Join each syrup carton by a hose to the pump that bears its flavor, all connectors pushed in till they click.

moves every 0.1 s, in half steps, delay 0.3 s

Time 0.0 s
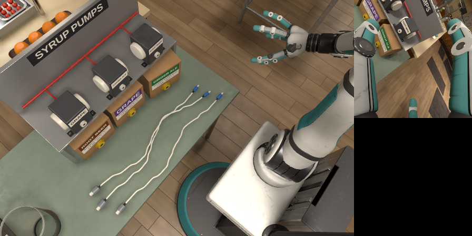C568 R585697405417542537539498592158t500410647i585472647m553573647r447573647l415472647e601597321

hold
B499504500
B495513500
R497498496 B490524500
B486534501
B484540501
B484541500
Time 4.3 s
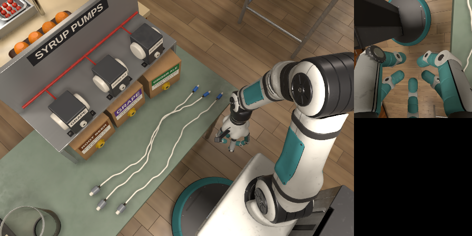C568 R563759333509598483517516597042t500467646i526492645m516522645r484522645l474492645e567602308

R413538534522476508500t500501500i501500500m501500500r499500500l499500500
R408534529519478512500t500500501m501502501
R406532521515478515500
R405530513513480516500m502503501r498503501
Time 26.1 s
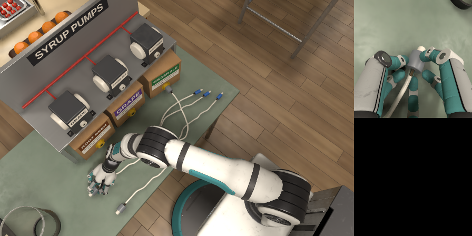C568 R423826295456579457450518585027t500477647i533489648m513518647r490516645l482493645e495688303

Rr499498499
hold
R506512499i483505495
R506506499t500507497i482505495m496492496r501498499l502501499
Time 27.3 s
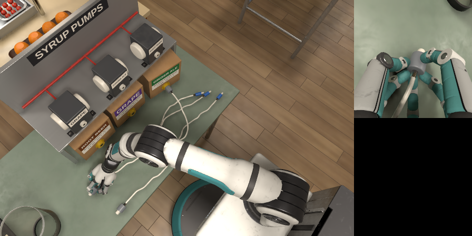C568 R423824295457580458451518585021t500479646i531491647m509519646r492510642l488496642e495683303

R502496502
R502482502
R504466501
R504446501m500492497l499499501
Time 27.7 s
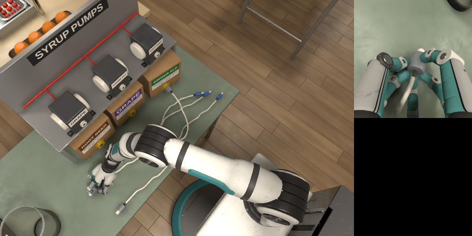C568 R423824295457580458451518585022t500479647i531491647m510519646r492511643l487496643e495683303

R509434504500504500500
R520426518499514504500t499506497m500491496r501499499l500499500
R535428534499522506500t499506497m501491497l500499500
R546444546500528508500t499506497
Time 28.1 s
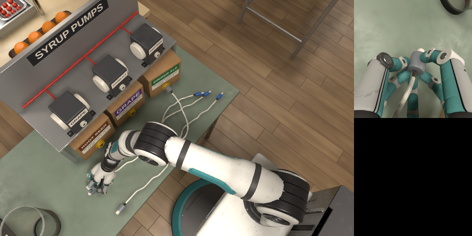C568 R423815295457580458451518585022t500479647i531491647m510519646r492511643l486496643e495673303

R549464551500532508500t499507497i491502497m500491497l501500500
R552476553500536510500t499507497i490503497m498490496r501499500
R551480551500536510500t499506497i492502497m500492497r499501501l500500501
R551484551500534510500t499506497
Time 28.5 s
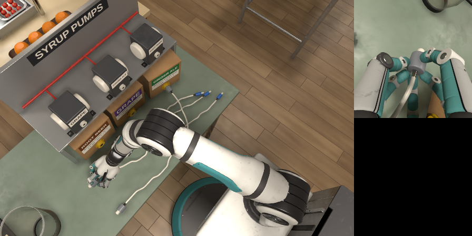C568 R431802303446577467466516593021t500479647i531490647m511519646r492510642l486495643e500658308

R549486551500534510500l500501500
R551490551500534510500t499506497
R551492551500534510500
R549496551500534510500t499505498m500491497
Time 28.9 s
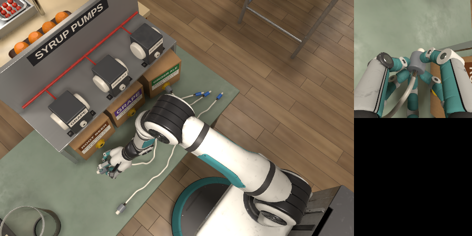C568 R441798315434573482490515598021t500479647i531490647m511519646r492510643l486495644e505654313

R549500551500536510500t499506497i491502497m499490496r501499499l501501499
R551504549500536510500t499507497i490503497m498489496r502498499l502501499
R551506549500534510500t499508496i489503496m498488495r502497498l503501498
R549510549500534510500t499507496
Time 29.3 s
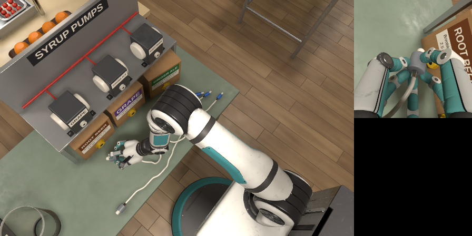C568 R451797326426568500514515598022t500479647i531490647m511519646r492511643l486496643e509654319

R549514551500536510500t499505497i492502497m500491496r499501500l499500500
R549518551500536508500t499506497i491502497m499490496r501500500
R547520552500534510500t499506498i492502498m500491497r500501501l498500501
R547522552500534510500t499507497i491502497m500491496l499501500
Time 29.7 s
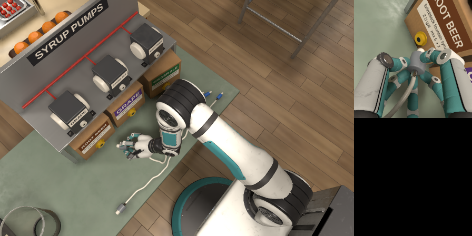C568 R461799338424562520538517591021t500479646i531491647m511519646r492510642l487496642e511659325

R549526551500536510500t499507497i490503497m499490496r501499500l501501500
R547532550500536510500t500508496i486504494m496490495l504500498
R543536550502534510500
R527540554502528508500i486504494l503500499
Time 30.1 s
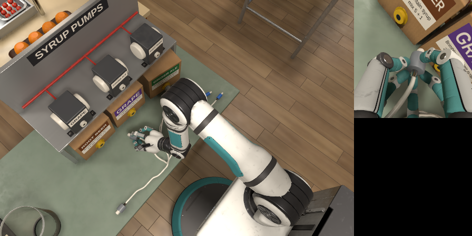C568 R471804350428557539559522578021t500479647i531490648m511519646r492510642l486496643e513668330

R509542555501524506500
R491536547501516504500
R481528535
R481518524500502500500
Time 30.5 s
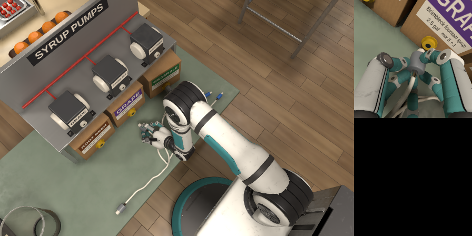C568 R479812362435552555573526563021t500479646i530491647m509519646r492510643l488496642e515679333

R487510515
R493504506t500507497i488503496m498491496r501500500l501500500
Rt500506497i490502496m499492497r500501500l499499501
R502498500
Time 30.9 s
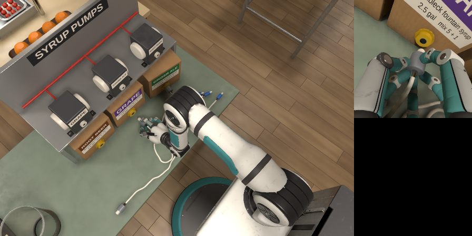C568 R475818369437551558576526559021t500479646i530491647m509519646r492510643l488496642e514684332

hold
hold
R502498502
R497500505
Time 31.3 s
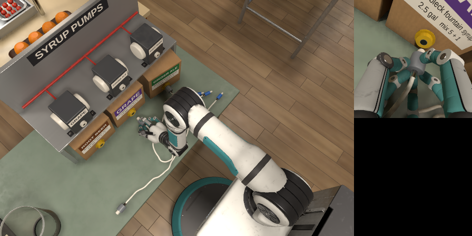C568 R474818369437552558576526559021t500479647i530491647m509519646r492511643l488496643e514684332

R494504509
R491508514500498500500
R489508517
R489506517
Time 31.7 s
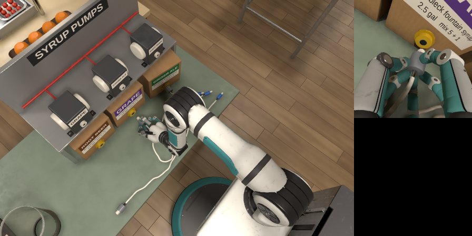C568 R473819370437552558576526559021t500479647i530491647m509519646r492511643l488496643e514685332

R491504514498498500500
R490502512
R488498513
R486498513
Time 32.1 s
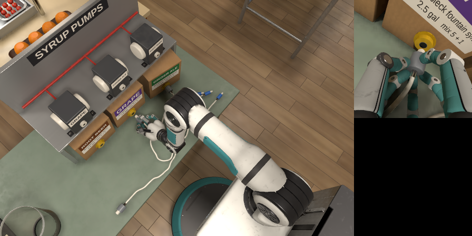C568 R471821374437552558576526560021t500479647i529491647m509519646r492511643l487496643e515687333

R488498511
R492498510
R493498507
hold
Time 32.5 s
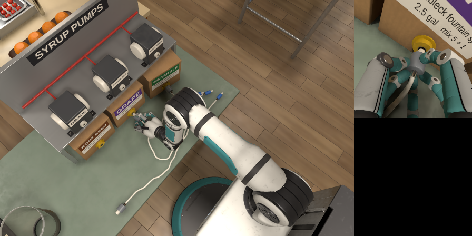C568 R468821376436552557575527560021t500479647i529491647m509519646r492511643l487496643e515687333

Rt500507497i489503496m498491496r502499499l501500499
Rt500508497i488503496m498490496r503498499l503500499
Rt500508496m498489495
Rr503497499l503500499
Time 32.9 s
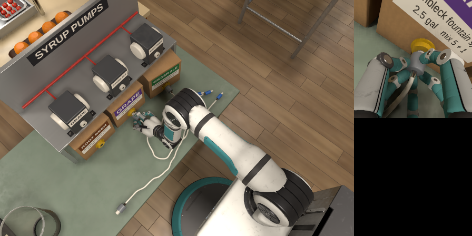C568 R467821377436552557575527560021t500479647i529492647m509519646r491511643l487497643e515687333

R493496507i487503495
R490496512
R488496513
R486496513
R485496515
R483496518
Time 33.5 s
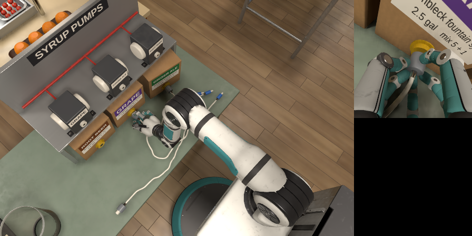C568 R466821378436552557575527560021t500479646i529491647m509519646r491511643l487496643e515687333

R483496518
R485494515
hold
R485496515502500502500
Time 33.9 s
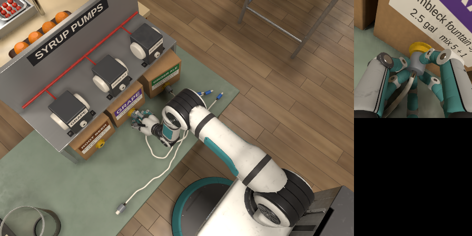C568 R465821379437553557576527560021t500479646i529491646m508519646r491511643l487496643e515687333

hold
hold
R492496510t500504498i493502498m499495498r501499499l501500499
R500498502t500499500i499500500m500499500r500499500l501500500
R504498499i501500500m501500500r500501500l499500500
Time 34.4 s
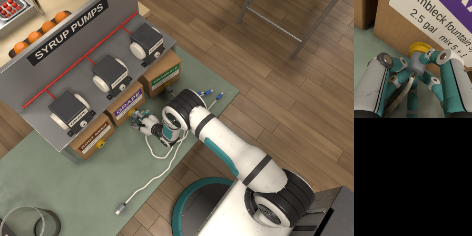C568 R465821379437553557576526560021t500479646i529492646m508519646r491511643l487496643e515688333

R507498496m501500500r499501500
R509498494t500499500i501500500m501501500l498500501
R509498492r499502500l498499500
R509498494t500495500i505498500m503504500r497505501l494498501
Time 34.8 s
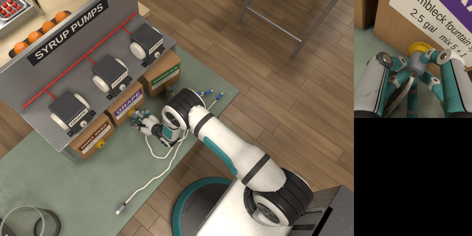C568 R465821379436552557575526560024t500477647i530491647m509520646r491511643l486496643e515687333

R507498496t500493499i506497499m506504500r494509502l490496502
R505498497t500494500i504498500r494510503l489496503
Ri501499500m505501501r495508503l491497503
Ri499500500r497505502
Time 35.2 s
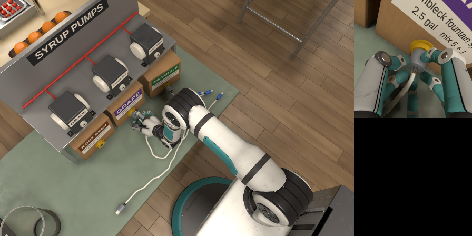C568 R467821378436552557575526560032t500473647i534490647m512523646r488515644l481494644e515687333

Ri498500500m502500500l497499501
Ri497501500
Ri497501500
Ri497501500
Ri497501500
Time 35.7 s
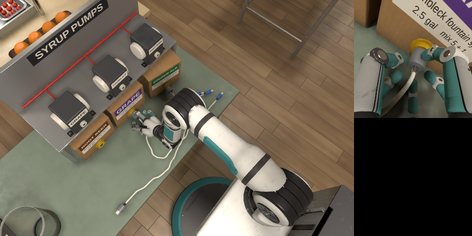C568 R467821377436552557575526560043t500470647i535489647m517524647r483523646l473491646e515687333

Ri497501500
Ri497501500
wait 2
R511488492i498500500
R519476482
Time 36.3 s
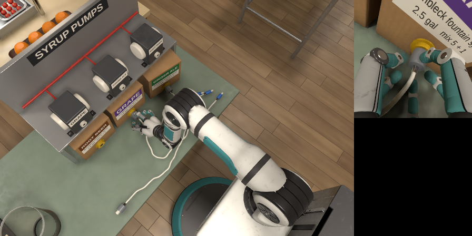C568 R467821377436552557575526560043t500470647i530490647m517524646r483523646l472491646e515687333

R527464472500498500500i499500500
R531454461500492498500
R526448446501482496500
R517446435501472494500
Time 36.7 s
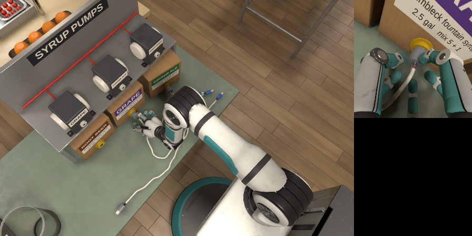C568 R471816373436552556575526561043t500470647i528491647m517524646r483523646l472491646e515682333

R509456435500466492500
R502468438500464492500
R496474440500464492500
R494476440500464492500
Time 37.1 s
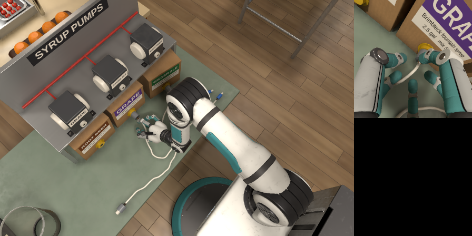C568 R474806360430555545564523573043t500470647i528491647m517524646r483523646l472491646e517670334

R494478440500462490500
R494480442500462490500
R494482442500464492500
R494484442500464492500
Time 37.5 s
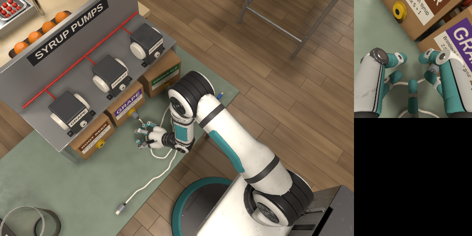C568 R472802347424560525544518588043t500470647i528491647m517524646r483523646l472491646e518662333

R494486440500464490500
R494486442500464490500
R496490440500462492500
R494492442500462492500
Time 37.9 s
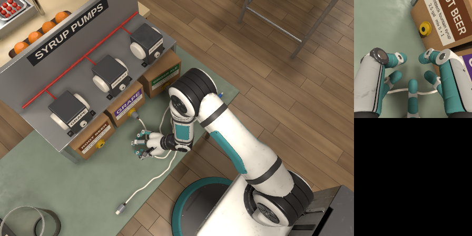C568 R470798334425566506521515597043t500470647i528491647m517524646r483523646l472491646e518656330

R494494442500464490500
R492494442500464490500
R494496440500464490500
R494498440500464492500
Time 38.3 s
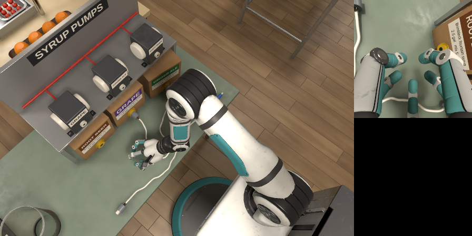C568 R469797320431571486495514599043t500470647i528491647m517524646r483523646l472491646e516651326

R494502440500464492500
R494504440500464490500
R494506440500466490500
R492512440500466492500
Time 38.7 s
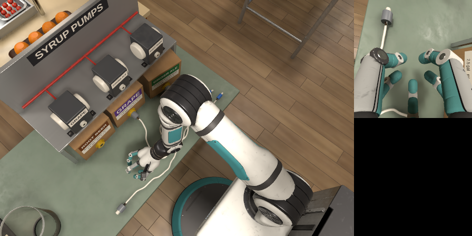C568 R467797307442575469470515594043t500470647i528491647m517524646r483523646l472491646e512649320

R488522441498468492500
R487534446498474492500
R487538458499484496500
R488538470500492498500
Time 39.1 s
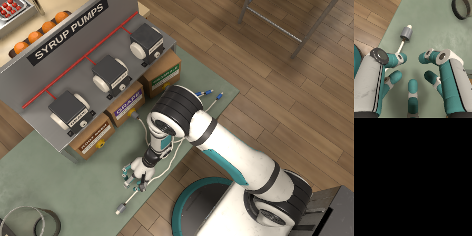C568 R465801293457579457448517584043t500470647i528491647m517524646r483523646l472491646e506650313

R490530482
R494520489
R499508496
R502502500
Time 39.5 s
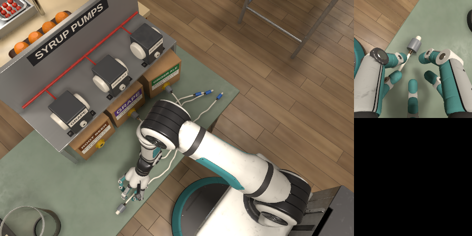C568 R462809286463580453442519579043t500470647i528491647m517524646r483523646l472491646e500658308

hold
hold
R499508494
R493518487
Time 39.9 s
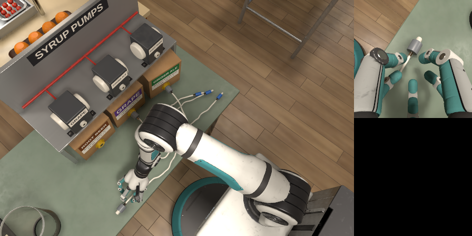C568 R461811285462580453442519579043t500470647i528491647m517524646r483523646l472491646e500660308

R489528478500500502500
R485536475
R485540475
R485538475500502500500
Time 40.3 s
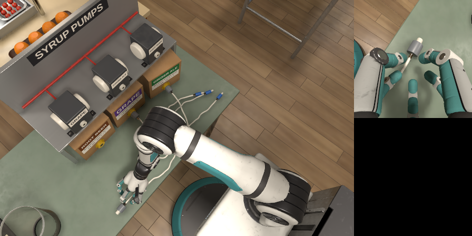C568 R460814283462580453442519579043t500470647i528491647m517524646r483523646l472491646e498664306

R487534478
R490526482
R492518489
R496512493t500502500i498501500m500499500r501499500l501500500
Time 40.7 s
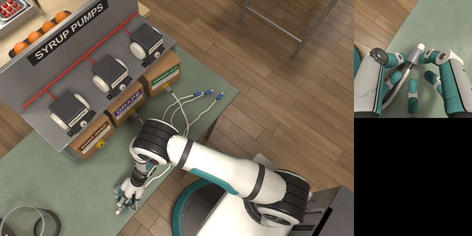C568 R456823277462580453443519580043t500470647i528491647m517524646r483523646l472491646e494672301

R499512496t500506500i495502500m498496500r502497501l503502501
R502514498t500509500i492503500m495493500r503495501l505503501
R502518500t500506499i499501499m494491500l506503501
R504522499502500500500t500506500m497496500r501497501l502502501
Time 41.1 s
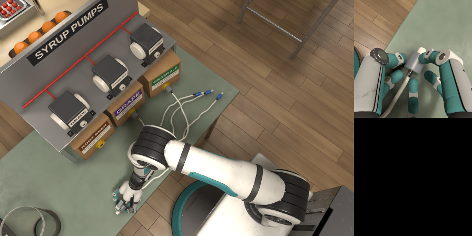C568 R454826276461580453443519580036t500473647i530490648m516522646r487520645l477491645e494675299

R504520499t500500499m497496500r500497501l502502501
Rt500504498i487505497m498497498r498499500l499501500
Rt500507496i482506495m495494495r499497498l501503498
Rm496495496
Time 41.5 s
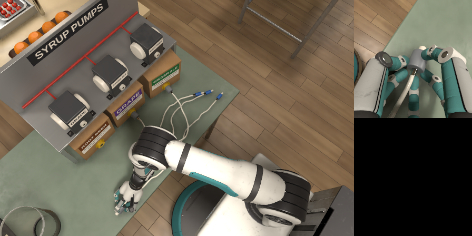C568 R454827276460579453442518580025t500476648i536488648m513517647r492515645l485493645e494677300

hold
hold
R504506501
R504496501
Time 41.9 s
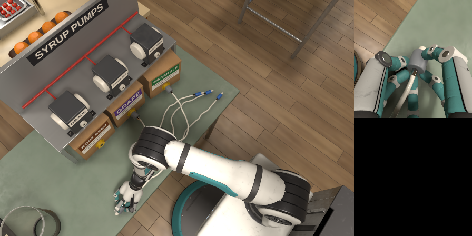C568 R454827275460578453442519579023t500477646i536488648m512517646r491512643l486496643e494677300

R504484499i482506495m496494497
R504476499t500507497i483505495m496491496r501499500l502500500
R504480499i488503497m499490496l502500500
Rt500505498i495501499m500491497r500500501l500500501
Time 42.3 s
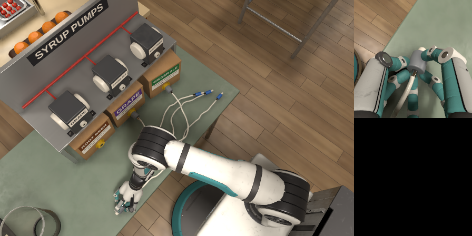C568 R454826275461579453442519580022t500478646i531491647m509519646r491512643l486496643e494675300

R504496501
Rm500491496l500501500
Ri495502498
hold
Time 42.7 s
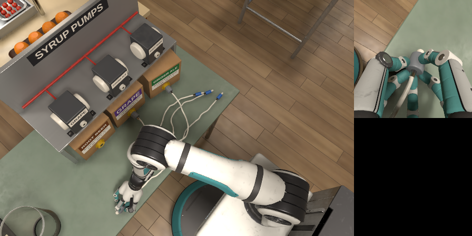C568 R454824275461580454443518580022t500478646i528491647m510518646r491511643l486496643e494673299

R502490500
R502474500
R502456502i496502498r500500499l501501499
R503438504500502500500
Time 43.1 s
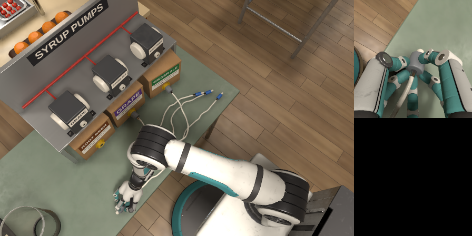C568 R454823276461580454443518580022t500478646i528491647m510518646r491511643l486497643e494672299

R502430510498510502500
R500434520499522506500
R499450527500530508500
R500468531498534511500
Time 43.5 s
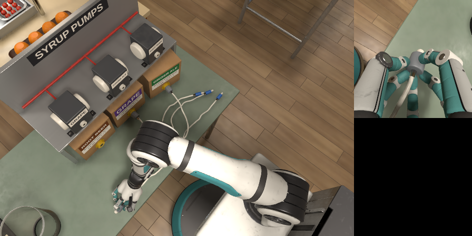C568 R454811277459580455445518582022t500478646i528491647m510518646r491511643l486497643e496661299

R501482533498536511500
R499488533500536510500
R499492533500536510500
R499494533500536510500t499506497i495502499m499490496r501500500l502502499
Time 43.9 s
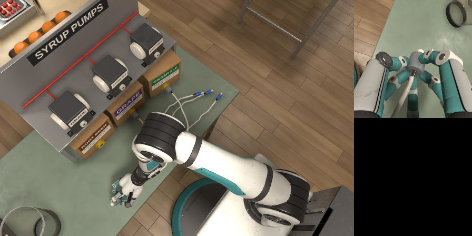C568 R453803284443576468469515594022t500478646i528491647m510518646r491512643l486497643e498654301

R501494533500536510500t499507496i494503498m498489495r502499499l503503498
R498496531500536510500t499508496i492503497r502498499
R499498533500536510500t499508496
R499500533498536511500t499507497l504502498
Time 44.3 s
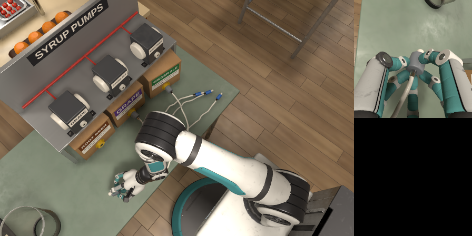C568 R452802291432571483490514598022t500478646i528491647m510518646r491512643l486497643e498655301

R498502531498536511500t499507497i493503498
R498504531500536510500
R498506531500536510500
R498508531500536510500t499507496r500497499l504502497
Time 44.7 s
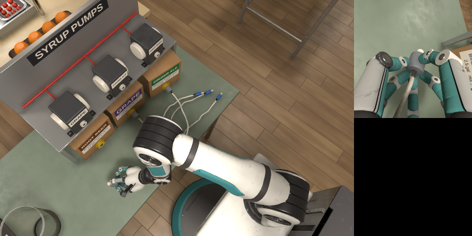C568 R451802299425566501516516597022t500478646i528491647m510518646r492511642l487498643e496659299

R496510531500536510500t499507496
R497512533500536510500t499507496i493504497
R496514531500536510500t499507497
R498516531500538510500
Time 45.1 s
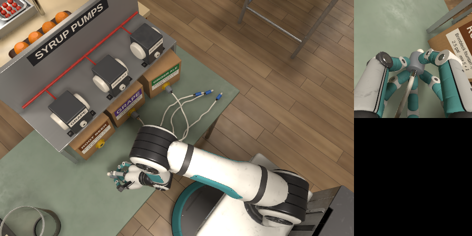C568 R450804306424561521540518590022t500478646i528491647m510518646r492511642l486498643e493664294

R496518531500538510500
R494520532500536508500
R489524535500532508500
R478530541500528508500
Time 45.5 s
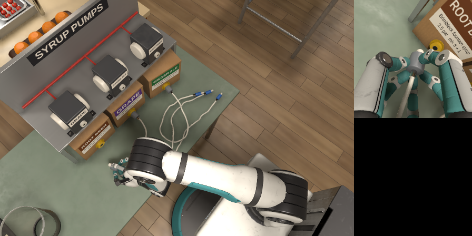C568 R449808314428555542561522576022t500478646i528491647m510518646r491511642l486498643e491671289

R472532543499522506500
R469528537500512502500
R475522528500504500500
R482514520
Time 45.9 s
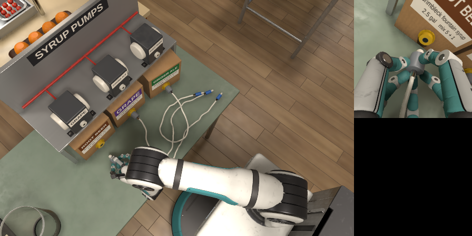C568 R444814323435552556574527562022t500478646i528491647m510518646r491511642l486498643e490680287

R490506512t499506497i494503498m499490496r499498500l503502498
Rt499505498i495502498m500491497r498500501l501501499
Rt499505498
R502498500t499505498m499490496
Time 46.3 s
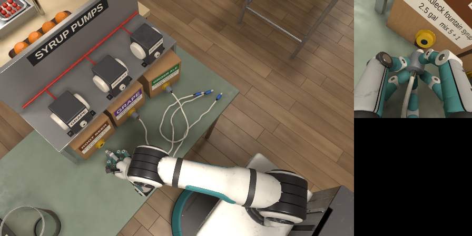C568 R439818328436552557575526560022t500478646i528491647m510518646r491511643l486498643e490684289

Rt499506497l500498500
R501500504500500502500
R498502509503500504500
R493506516503498504500t499505498r500499500l500500501
